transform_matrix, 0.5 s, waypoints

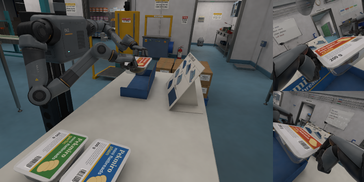R 479 14 209, 27 40 -88, 83 36 42, 0, tips 24 44 81, 24 47 124, 6 44 75, -13 41 67. L 480 234 209, 32 -36 -88, -89 21 -41, 0, tips 24 -43 81, 23 -47 124, 6 -44 75, -13 -40 67. Base. Camera 755 -820 476, -26 87 -42, 95 30 3
right matrix: -0.483 0.835 0.265 0.479 0.842 0.359 0.403 0.014 0.241 0.418 -0.876 0.209; gripper: 0.000; thumb: 0.024 0.044 0.081; index: 0.024 0.047 0.124; middle: 0.006 0.044 0.075; ring: -0.013 0.041 0.067
left matrix: -0.332 -0.888 0.318 0.480 -0.908 0.210 -0.363 0.234 0.255 -0.409 -0.876 0.209; gripper: 0.000; thumb: 0.024 -0.043 0.081; index: 0.023 -0.047 0.124; middle: 0.006 -0.044 0.075; ring: -0.013 -0.040 0.067
base: 0.000 0.000 0.000

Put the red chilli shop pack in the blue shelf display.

right matrix: -0.490 0.831 0.264 0.441 0.839 0.367 0.403 0.083 0.238 0.419 -0.876 0.204; thumb: 0.024 0.045 0.081; index: 0.025 0.056 0.126; ring: -0.013 0.040 0.067
left matrix: -0.325 -0.888 0.325 0.438 -0.913 0.206 -0.352 0.292 0.246 -0.412 -0.878 0.204; thumb: 0.025 -0.044 0.080; index: 0.025 -0.056 0.126; middle: 0.006 -0.044 0.074
base: 0.000 0.000 0.001
